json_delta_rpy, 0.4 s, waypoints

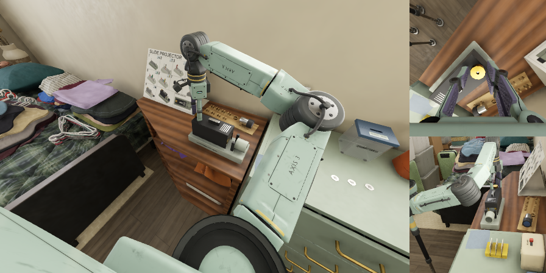R 669 216 966, 0 0 -100, 83 56 0, 38. Camera 232 27 1321, 65 24 -72, 34 -94 0

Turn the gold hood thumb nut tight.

{"arm": {"position": {"x": -0.1, "y": -0.5, "z": 1.4}, "rotation": {"roll": 0.0, "pitch": -0.1, "yaw": 51.7}}}
